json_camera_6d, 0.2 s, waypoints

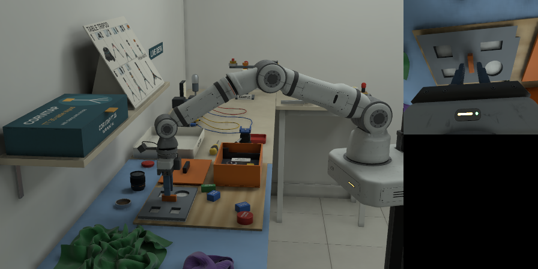R -112 187 1702, 2 96 29, 15 -29 94, 29. Base. Camera 743, -2 -96 -29
{"arm": {"position": [-0.112, 0.187, 1.702], "rotation": [-0.988, -0.025, 0.149, 0.150, -0.294, 0.944], "gripper": 0.029}, "base": [0.000, 0.000, 0.000]}

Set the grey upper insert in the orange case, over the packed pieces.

{"arm": {"position": [-0.111, 0.204, 1.708], "rotation": [-0.989, -0.025, 0.149, 0.150, -0.294, 0.944], "gripper": 0.026}, "base": [0.000, 0.000, 0.000]}
